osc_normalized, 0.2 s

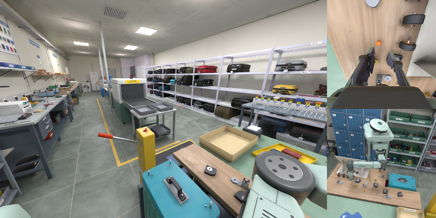R 556 -397 82, 0 0 -100, -94 34 0, 36. Base. Head 37 17. Camera 230 56 535, 76 58 -29, 61 -80 0

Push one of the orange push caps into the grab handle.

[-0.005, -0.109, -0.003, 0.000, 0.000, 0.000, 0.40, 0.000, 0.000, 0.000, 0.000, 0.000]
